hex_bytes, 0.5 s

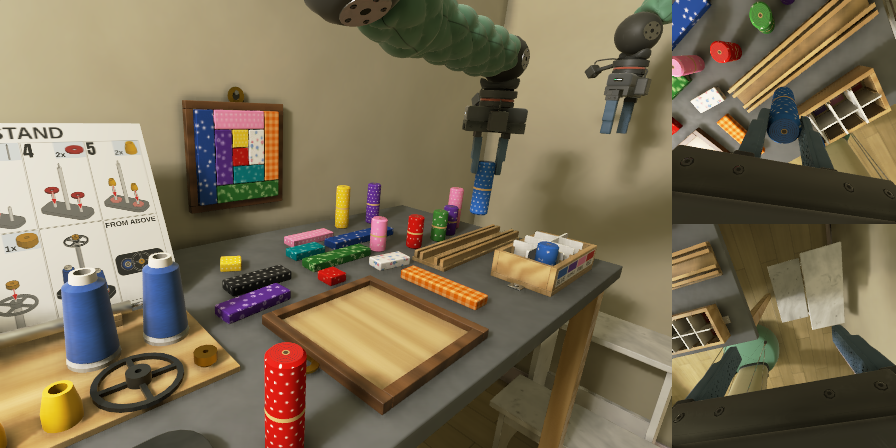R 672 29 983, 0 100 0, 76 0 65, 110. L 315 115 819, 0 100 1, 99 0 -15, 35. Base. Camera 317, 1 29 96, 100 -5 0

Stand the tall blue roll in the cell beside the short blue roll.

7FB7FF7FE800800800000470B148BF800800800C43800800800
